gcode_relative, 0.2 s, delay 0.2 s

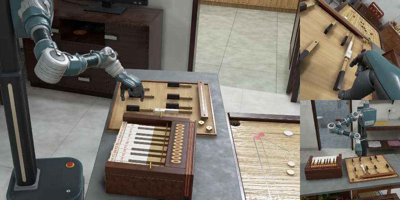R 453 -258 71, 5 -3 -100, 97 -24 6, 46, tips 15 4 125, 15 86 126, 6 44 73, -10 40 66, -22 39 59. Base. Camera 310 -1855 960, 12 86 -49, 99 -12 2

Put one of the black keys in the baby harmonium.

G91 G1 X-0.3 Y-0.5 Z-0.6 A0.0 B0.0 C0.0 S49.0
